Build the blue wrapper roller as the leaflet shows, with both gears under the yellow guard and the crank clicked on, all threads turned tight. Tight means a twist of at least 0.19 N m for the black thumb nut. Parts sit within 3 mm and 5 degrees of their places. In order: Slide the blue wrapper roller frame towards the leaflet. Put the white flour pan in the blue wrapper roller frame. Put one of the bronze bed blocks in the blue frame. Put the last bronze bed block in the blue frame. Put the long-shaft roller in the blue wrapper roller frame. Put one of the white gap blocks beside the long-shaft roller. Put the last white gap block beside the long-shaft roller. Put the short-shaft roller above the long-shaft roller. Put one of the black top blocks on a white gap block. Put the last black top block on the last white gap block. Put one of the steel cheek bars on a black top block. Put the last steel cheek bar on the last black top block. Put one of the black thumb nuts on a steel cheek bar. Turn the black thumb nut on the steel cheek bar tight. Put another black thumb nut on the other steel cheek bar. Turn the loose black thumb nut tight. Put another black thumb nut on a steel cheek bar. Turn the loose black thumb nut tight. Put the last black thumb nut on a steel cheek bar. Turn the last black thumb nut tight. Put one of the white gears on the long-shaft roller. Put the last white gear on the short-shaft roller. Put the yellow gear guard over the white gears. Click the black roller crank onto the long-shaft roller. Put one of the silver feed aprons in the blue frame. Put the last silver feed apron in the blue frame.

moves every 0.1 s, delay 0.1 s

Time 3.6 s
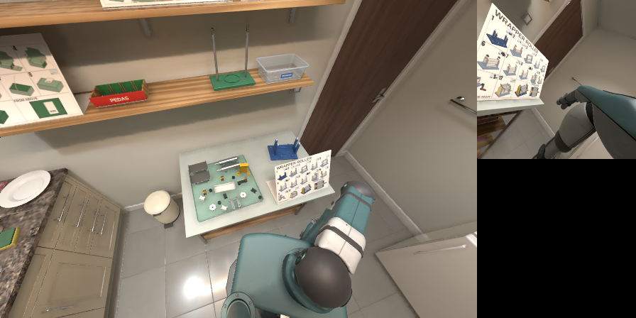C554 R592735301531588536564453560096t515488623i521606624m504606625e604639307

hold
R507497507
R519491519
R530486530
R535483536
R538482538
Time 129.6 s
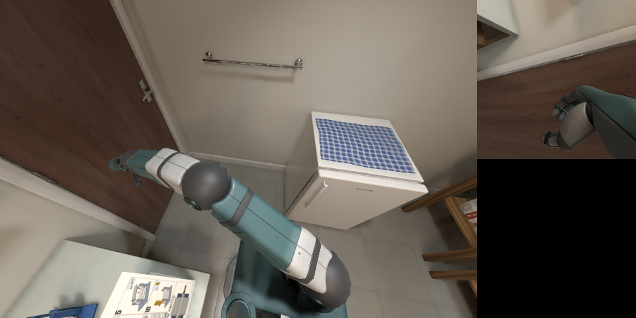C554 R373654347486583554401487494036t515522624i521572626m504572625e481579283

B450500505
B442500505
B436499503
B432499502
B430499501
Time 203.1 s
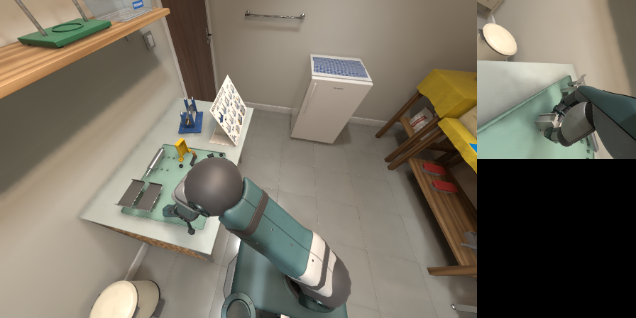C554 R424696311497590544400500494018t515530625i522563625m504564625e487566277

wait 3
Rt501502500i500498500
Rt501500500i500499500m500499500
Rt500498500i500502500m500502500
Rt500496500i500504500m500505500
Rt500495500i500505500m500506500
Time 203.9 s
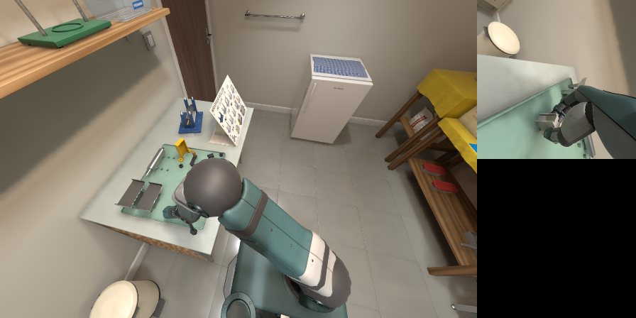C554 R424696311495588547400500490020t515529625i522564626m504564625e486567277

Rm500503500
Rm500501500
hold
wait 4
R501499500498502500500t501498500i499502500m500502500
R501499501496504500500
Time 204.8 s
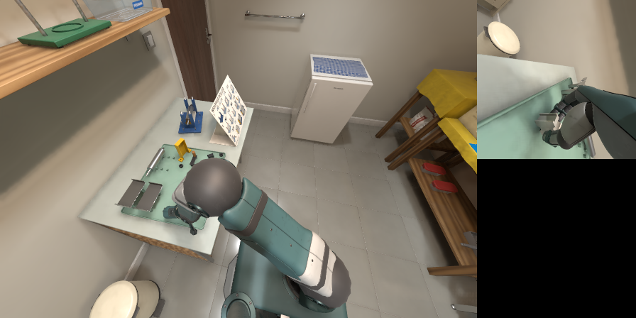C554 R424696311496588547400500491029t515525625i522569626m504569625e486567277

R501499501496504500500
hold
hold
Rt500507500i500494500m500495500
hold
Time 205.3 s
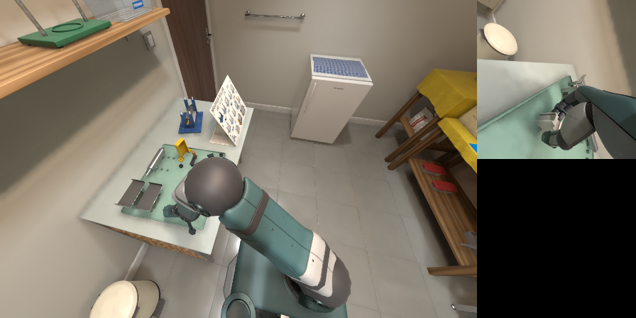C554 R424696311498590543400500495032t515523625i521570626m504571625e487566277

Rt500507500i500493500m500495500
Rt500506500i500493500m500495500
Rt500505500i500493500m500495500
Rt500501499i500499499m500495500
Rt500505498i500496498m500500499
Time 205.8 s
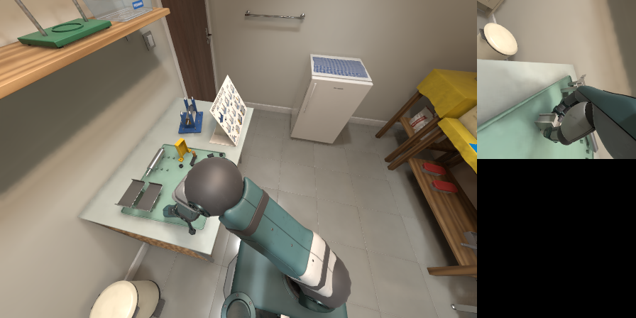C554 R424696311497590543400500495018t515530625i521563627m504563626e487566277

Rt500509497i500494498m500499499
Rt501511497i500493498
Rm500498499
hold
Rt501509498m500497499
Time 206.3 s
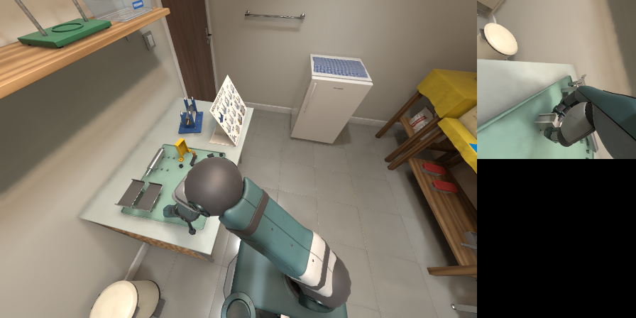C554 R424696311498590543400500495017t515531624i521562626m504564625e487566277

hold
R500497500
R498483500
R494468501
R482458505
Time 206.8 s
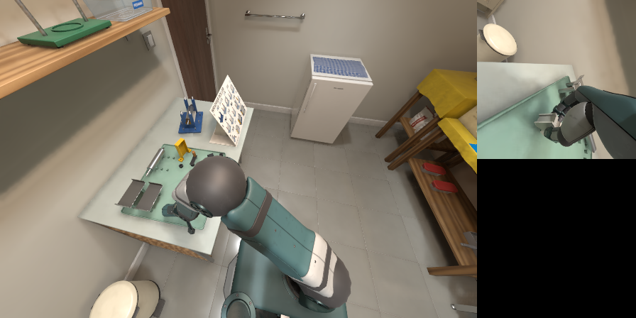C554 R424691311497590543400500495017t515531624i521562626m504563625e488565276

R471456509500499500500
R464455511
R463455511500499500500
R463455510
R463456510500499501500
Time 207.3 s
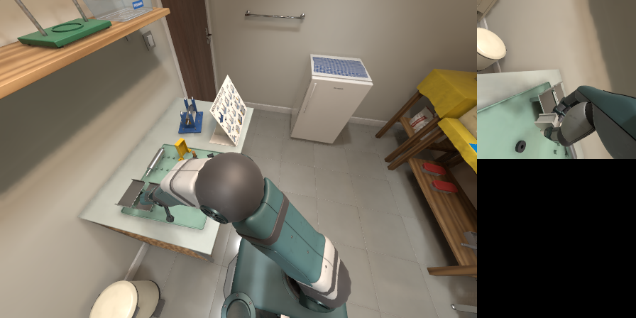C554 R408668316497590543400500493017t515531624i521562626m504563625e494557272

R463456510
R464457510500499501500
R469462509
R474469507
R485482504500499500500
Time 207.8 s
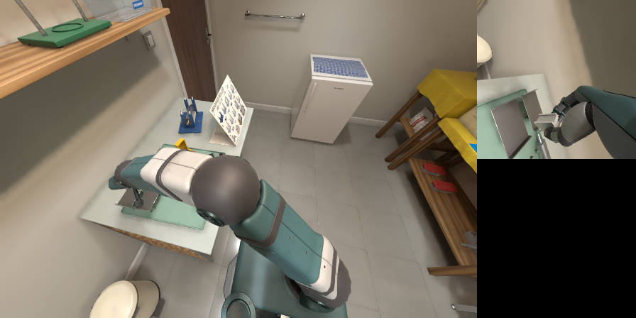C554 R390647321496591542400499492017t515531624i521562626m504563625e493558272

hold
hold
hold
hold
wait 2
Rt502509498 B501500500
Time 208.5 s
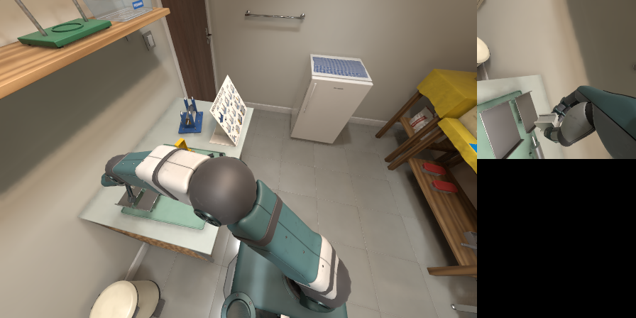C554 R387644322496590542400499491017t515531624i521562626m504563625e492559272

B504500500
B508500500
B513500500
B517500500
B522500500
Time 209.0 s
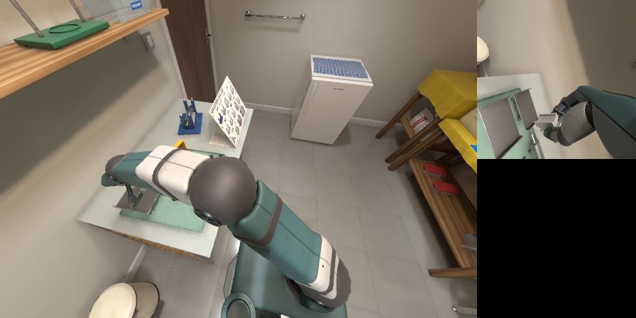C554 R387644322496590543400499491017t516531625i521562626m504563625e491559271

B526500500
B531500501
B535500501
B539500501
B542500500
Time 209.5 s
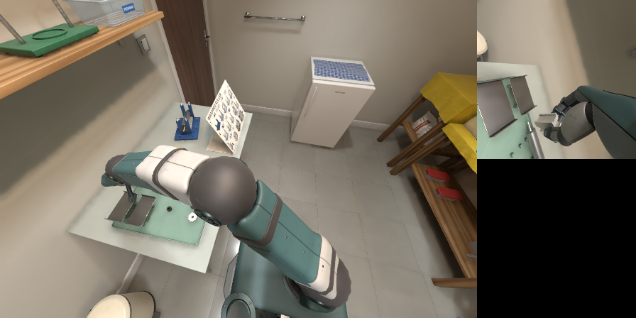C554 R387644322496590543400499491017t516531625i521562626m504563625e491559270

B547500500
B550500500
B554500501
B557500501
B560500501
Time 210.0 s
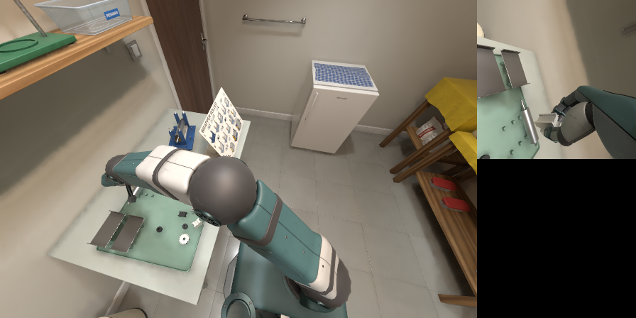C554 R387644322496590543400499491017t516531625i521562626m504563625e491559269

B563500500
B566500501
B568500501
B570500501
B572500500
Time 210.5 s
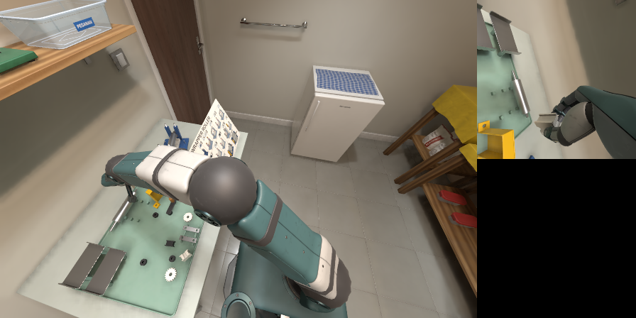C554 R387644322496590543400499491017t516531625i521562626m504563625e491559268

B574500501
B576500501
B576500501
B578500501
B578500501
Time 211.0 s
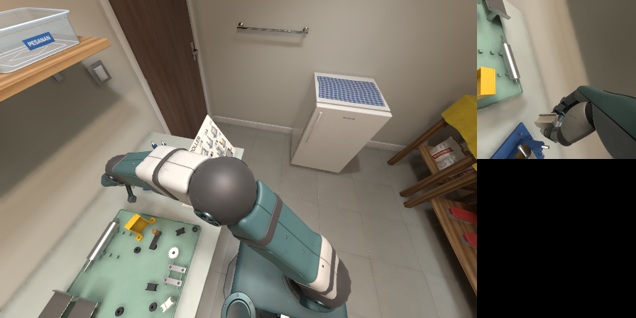C554 R387644322496590543400499491017t516531625i521562626m504563625e491559268

B579500501
B579500501
B580500501
B579500501
B578500501
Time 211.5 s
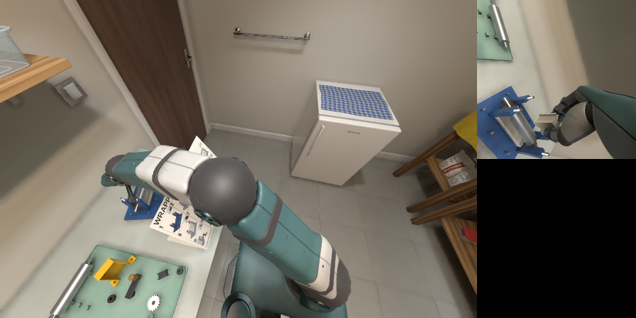C554 R387644322496590543400499491017t516531625i521562626m504563625e491559268

B577500501
B576500501
B574500500
B572500500
B571500501
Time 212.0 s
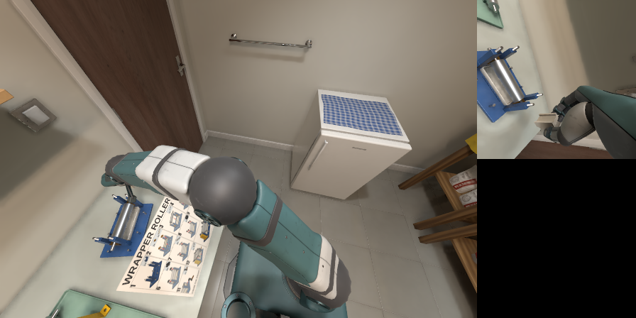C554 R387644321496590542400499491017t516531625i521562626m504563625e491559268

B569500501
B567500501
B564500501
B562500501
B559500500
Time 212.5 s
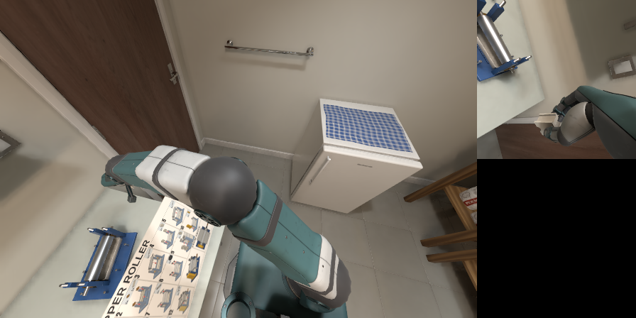C554 R387644321496590542400499491017t516531625i521562626m504563625e491559269

B556500500
B551500501
B548500501
B544500501
B541500500
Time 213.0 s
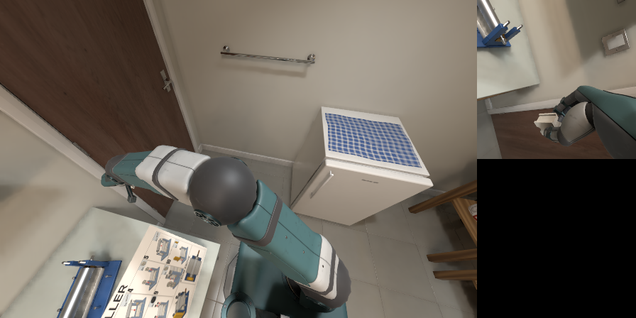C554 R387644321496590543400499491017t516531625i521562626m504563625e491559270

B537500500
B533500500
B528500500
B524500500
B520500500
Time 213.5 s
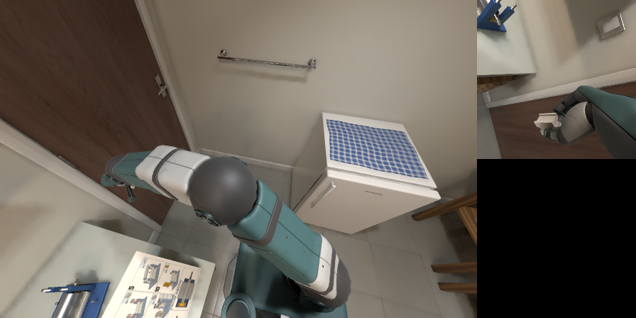C554 R387644321496590542400499491017t516531625i521562626m504563625e491559270

R500499500500500500500 B515500500
B511500500
R500500499 B506500500
B503500501
B503500505
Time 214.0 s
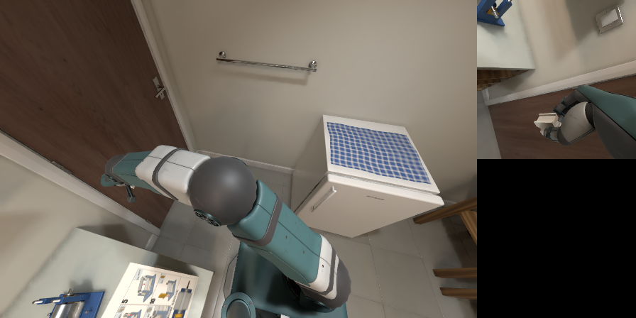C554 R387644321496590542400499491017t516531625i521562626m504563625e491559272

B507500511
B512500519
B517500526
R500499500 B522501534
R500499499 B526501540
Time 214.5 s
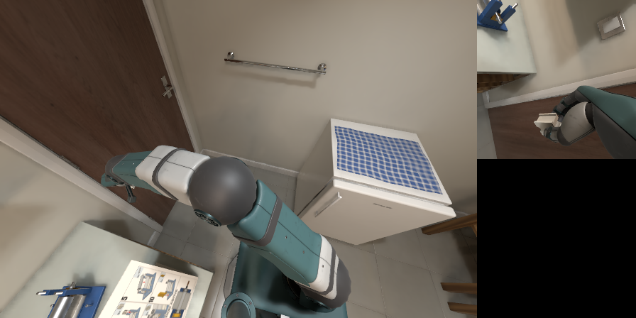C554 R387644322496590542400499491017t516531625i521562626m504563625e492559272

B529501546
B533502551
R500500500 B537502558
B541502562
R500500500 B544503566
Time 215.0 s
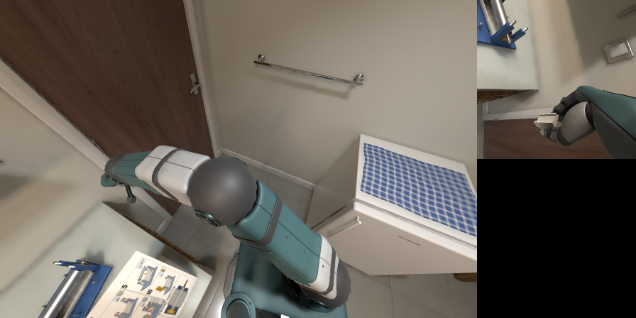C554 R387644321496590542400499491017t516531625i521562626m504563625e492559271

B547503572
B550503575
R500500500 B552504579
B553504583
B555505584
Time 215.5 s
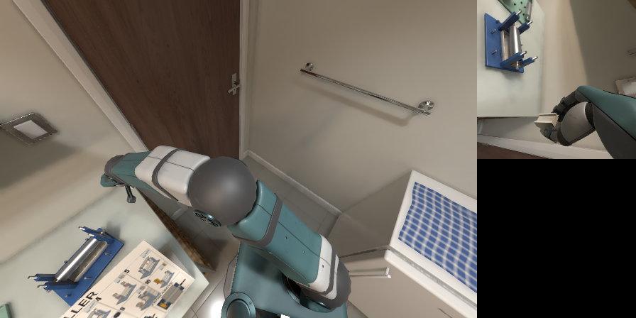C554 R387644321495591542400499491017t516531625i521562626m504563625e492559270

B556505584
R500500500 B557505586
B557505586
B557505587
B557505586
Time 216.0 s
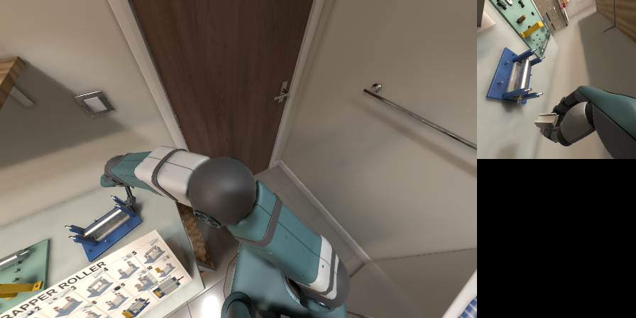C554 R387644321495591542400499491017t516531625i521562626m504563625e492559270

B557505586
B555505583
B554505581
B552504578
B550504575
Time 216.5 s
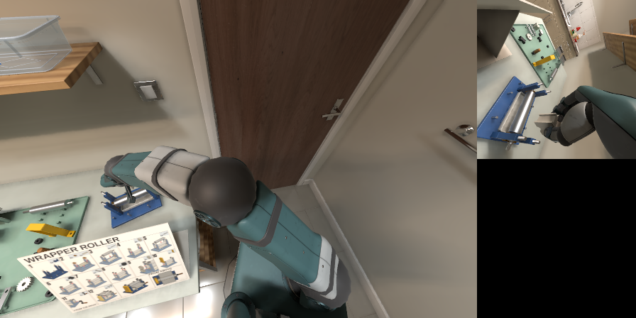C554 R387644321495590542400499491017t516531625i521562626m504563625e492559271

B547504572
B544504568
R500500500 B541503562
B538503556
B535502551
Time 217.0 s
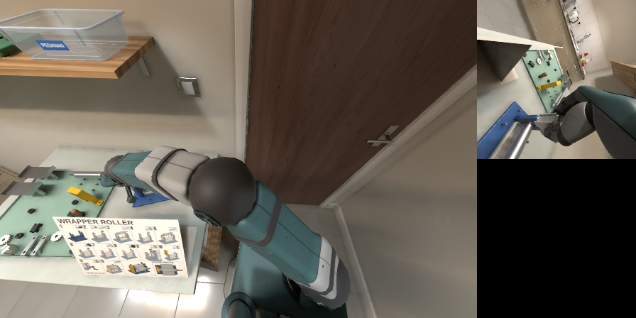C554 R387644321496590542400499491017t516531625i521562626m504563625e492559271

B531502545
B527502539
R501499500 B522502532
B518501524
B513501518
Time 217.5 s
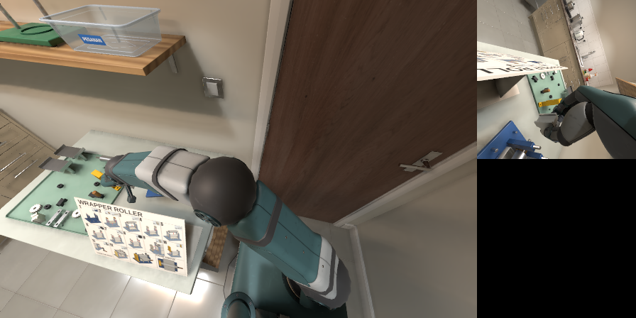C554 R387644321496590542400499491017t516531625i521562626m504563625e492559271

B509501513
R500500500 B504501507
Rt500509498 B507501503
B519501501
B535501498
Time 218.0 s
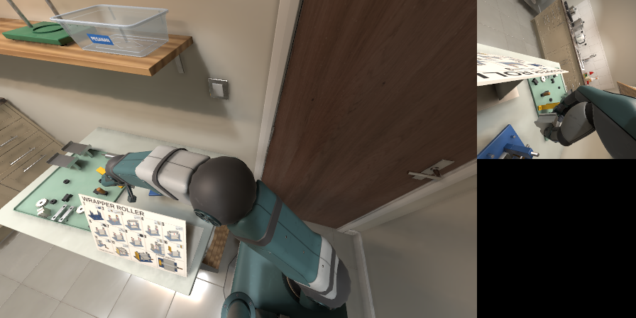C554 R387644322496590543400499491017t516531625i521562626m504563625e492559272

B543500492
B542500490
B530500490
B513500491
hold
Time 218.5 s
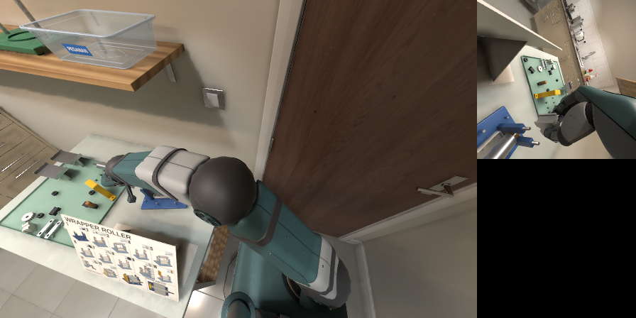C554 R387644321496591542400499491017t515531625i521562626m504563625e491559270

hold
hold
hold
hold
hold
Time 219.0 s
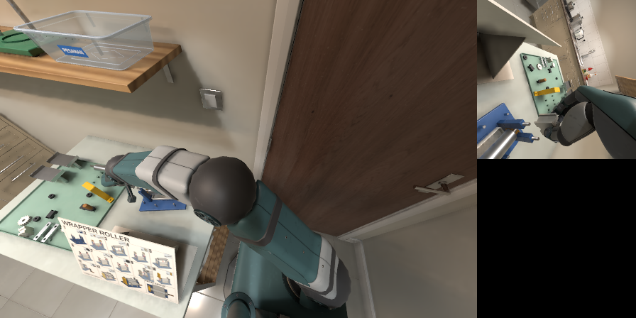C554 R387644321496590542400499491017t515531625i521562626m504563625e491559272

hold
hold
R497509510499502500500
R494519520498505501500
R493529526498506501500
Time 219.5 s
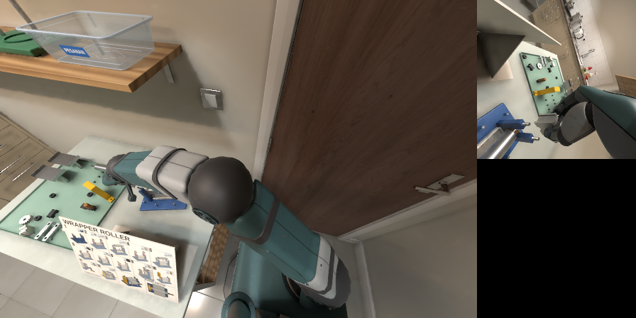C554 R386647324496591542400499494017t515531625i521562626m504563625e490560273

R494531524498505501500
R496529515499503501500
R498525506
R500515501
hold
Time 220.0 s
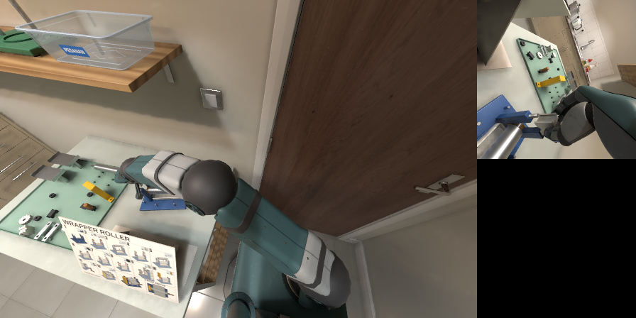C554 R384661332498592540400498500017t515531625i521562626m504563625e484571279

hold
Rt502510498
hold
hold
hold
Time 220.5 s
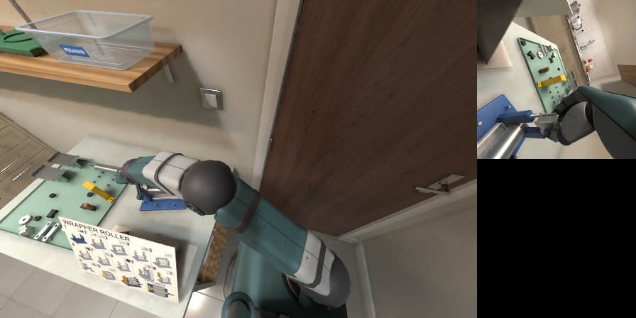C554 R384662332498592540400498500017t516531625i521562626m504563625e484571279

hold
R501503500500500499500
R502506500
R501507500500500499500
R500505500
R500503500
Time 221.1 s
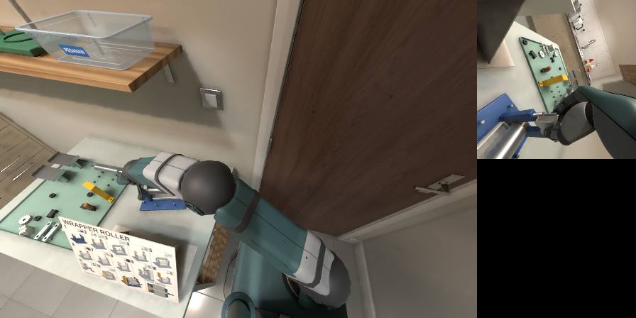C554 R384663332499592540400499500017t516531625i521562626m504563625e483572279

hold
hold
hold
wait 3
R500503499501498499500
R499507498501497498500
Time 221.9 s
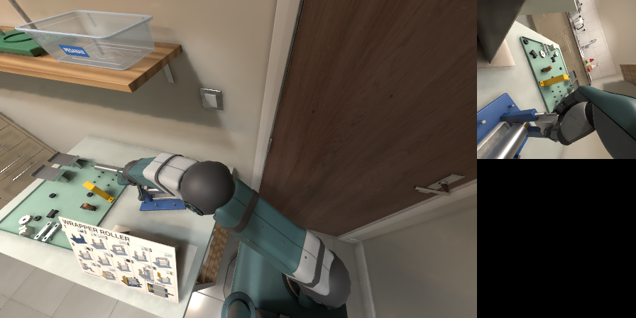C554 R384664332499592540400499499017t516531625i521562626m504563625e483573280

R499511498501498498500
R499513499
R500514499
R500514499500499500500
R500509499
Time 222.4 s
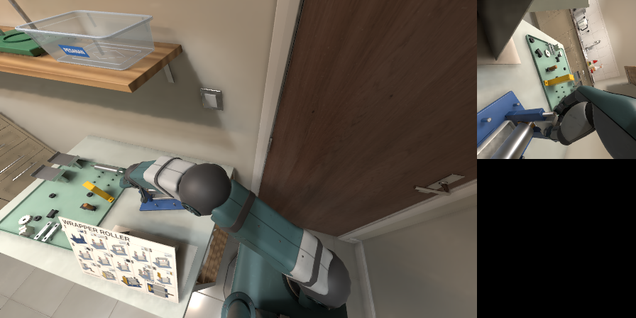C554 R384670332500591541400501497017t516531625i521562626m504563625e481576280

hold
R500500499500500500500t500510497
hold
hold
R500501500
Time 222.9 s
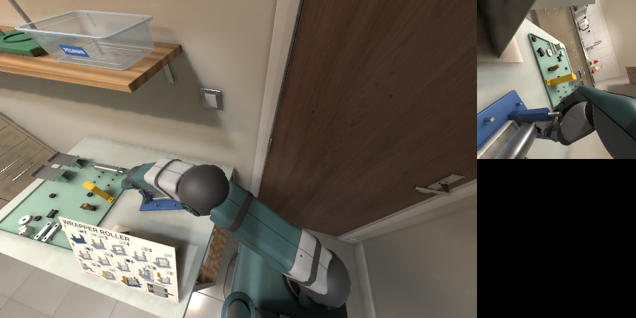C554 R384672332500591541400501496017t515531625i521562626m504563625e480577280

R500503500
R500505499
R500505499
R500505499
R500505499
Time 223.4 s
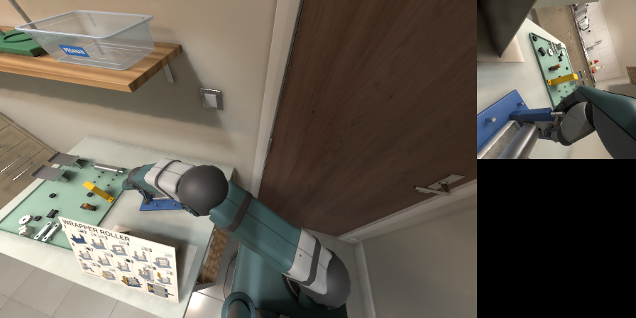C554 R384674332500591541400501496017t515531625i521562626m504563625e480578281

R500506499
R500508500
R500499500
hold
hold
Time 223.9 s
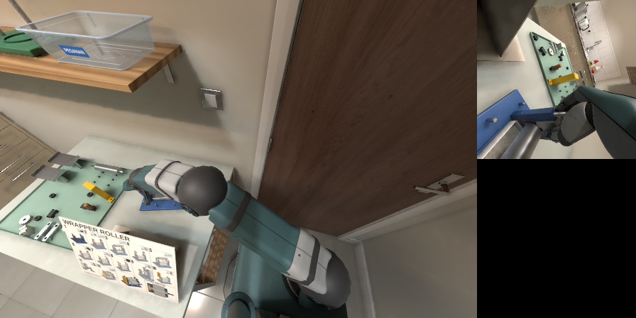C554 R384675332500591541400501496017t514531625i521562625m504563625e479579281

hold
Rt503510498
R500500500
hold
R499501500501500501500
